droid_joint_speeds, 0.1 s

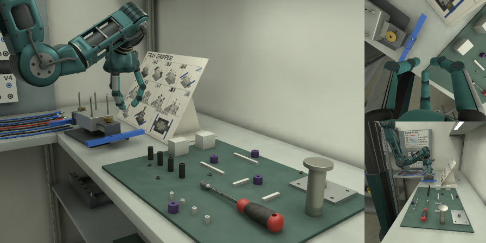R joints -6 7 112 45 -110 103, 406 109 152, 9 4 -100, 18 -98 -2, 27, tips 0 -22 153, 19 11 152, -19 11 152. Torso joints 845. Base. Camera -10 -811 361, 53 81 -26, 83 -55 0

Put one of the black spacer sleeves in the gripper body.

[0.25, 0.07, -0.22, -0.08, 0.17, 0.28, 0.81, 0.000, 0.000, 0.000, 0.000, 0.000, 0.000, 0.000, 0.000, 0.000, 0.000, 0.000, 0.000, 0.00]
